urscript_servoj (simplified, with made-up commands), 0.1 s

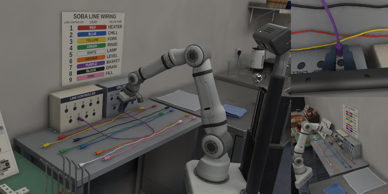R joints 37 17 107 -3 31 5, 513 -350 58, 31 -27 -91, 65 76 0, 13. Torso joints 370. Base. Camera 436 1271 681, -3 -95 -32, -100 0 9
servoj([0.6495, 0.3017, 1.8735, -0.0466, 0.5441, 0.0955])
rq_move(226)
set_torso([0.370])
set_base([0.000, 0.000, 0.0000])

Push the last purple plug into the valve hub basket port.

servoj([0.6497, 0.3168, 1.8491, -0.0476, 0.5541, 0.0975])
rq_move(255)
set_base([0.000, 0.000, 0.0006])
